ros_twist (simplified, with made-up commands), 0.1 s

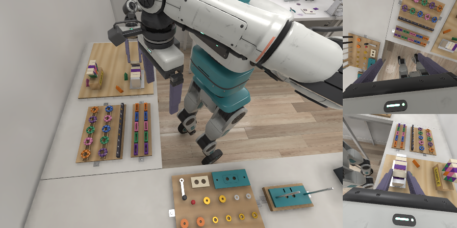R 344 -322 957, 31 64 -71, 90 -44 0, 49. L 422 123 1168, 0 0 -100, 0 -100 0, 128. Base. Camera 572 408 1532, -31 -47 -83, -85 52 2

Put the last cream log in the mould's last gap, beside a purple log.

right_twist: {linear: {x: 0.002, y: -0.003, z: -0.035}, angular: {x: 0.00, y: 0.00, z: 0.00}}
right_gripper: {position: 0.043}
left_twist: {linear: {x: 0.000, y: 0.000, z: 0.000}, angular: {x: 0.00, y: 0.00, z: 0.00}}
left_gripper: {position: 0.128}
cmd_vel: {linear: {x: 0.000, y: 0.000}, angular: {z: 0.00}}
